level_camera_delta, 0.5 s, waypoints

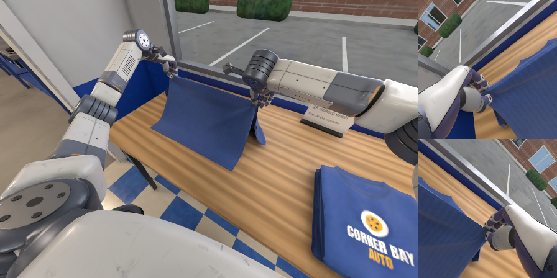R 185 331 477, 7 99 10, 53 -12 84, 0, tips 12 51 119, 21 56 124, 2 58 125, -13 52 122, -27 54 109. L -189 332 715, 6 99 9, -53 11 -84, 0, tips 16 -44 122, 20 -59 125, 3 -58 124, -13 -53 122, -28 -54 109. Base. Head 24 49. Camera 531, 0 75 66, 100 0 0

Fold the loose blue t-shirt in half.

R518457519508500495500t509526483i499480490m502488494r500500500l500500500 L518455519509500494500t505465478i499525489m501511495r500501500l500500500 E499500
